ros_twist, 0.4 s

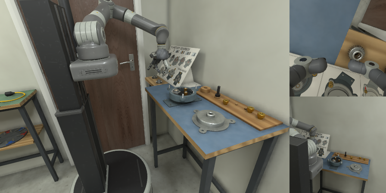R 476 239 93, -2 4 -100, -39 92 4, 34, tips 0 -30 158, 30 125 157, 0 28 160, -30 124 157. Camera 176 -758 372, 15 90 -41, 98 -19 -7

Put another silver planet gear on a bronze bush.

twist: {linear: {x: 0.001, y: 0.149, z: -0.098}, angular: {x: -0.02, y: -0.03, z: 0.40}}
gripper: {position: 0.034}
thumb: {thumb_x: 0.000, thumb_y: 0.000, thumb_z: 0.000}
index: {index_x: 0.000, index_y: 0.000, index_z: 0.000}
middle: {middle_x: 0.000, middle_y: 0.000, middle_z: 0.000}
ring: {ring_x: 0.000, ring_y: 0.000, ring_z: 0.000}
